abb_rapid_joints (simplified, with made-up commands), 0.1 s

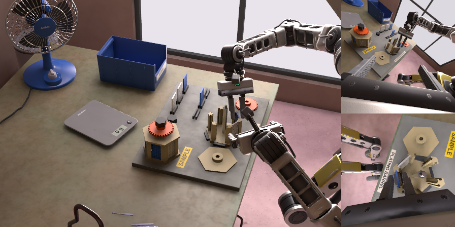R joints 26 64 -31 114 -86 82 -59, 366 -233 796, -3 50 -86, 100 7 0, 23. L joints 48 39 -28 110 -74 81 -22, 407 69 986, -4 -87 -50, -98 -7 21, 110. Torso joints 311. Base. Camera 774 1216 2006, -10 -77 -63, -99 13 -1
T_ROB_R: MoveAbsJ [26.1,64.0,-30.6,113.6,-86.1,81.6,-59.4], v10, fine, tool0;
T_ROB_R: g_MoveTo 22.8;
T_ROB_L: MoveAbsJ [48.3,39.0,-28.0,110.4,-73.9,80.7,-22.1], v10, fine, tool0;
T_ROB_L: g_MoveTo 110.0;
Set_torso [311.1];
Set_base [0.0,0.0,0.0];

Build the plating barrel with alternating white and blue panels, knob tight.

T_ROB_R: MoveAbsJ [27.7,64.5,-29.9,114.5,-84.7,83.1,-58.0], v80, fine, tool0;
Set_base [-0.2,0.0,0.0];
